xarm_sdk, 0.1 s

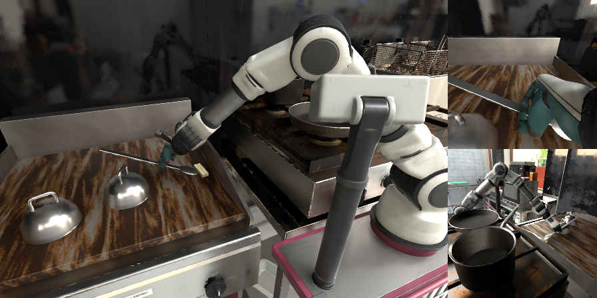R 757 482 55, 17 52 -84, 96 -27 3, 6, tips 15 30 108, 18 58 110, 6 45 63, -10 43 55. Camera -6 533 497, 83 -32 -46, -36 -93 -1
arm.set_servo_cartesian([757.5, 481.6, 55.5, 177.8, -33.1, 75.6])
arm.set_gripper_position(52)
arm.move_thumb(14.9, 30.5, 107.9)
arm.move_index(18.2, 58.0, 110.2)
arm.move_middle(6.3, 44.7, 62.8)
arm.move_ring(-10.3, 43.0, 55.4)

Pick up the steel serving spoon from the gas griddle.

arm.set_servo_cartesian([759.3, 475.9, 55.8, 177.8, -33.1, 75.6])
arm.set_gripper_position(0)
arm.move_thumb(15.0, 39.9, 100.3)
arm.move_index(22.3, 40.4, 98.3)
arm.move_middle(6.4, 44.8, 62.8)
arm.move_ring(-10.2, 43.1, 55.3)
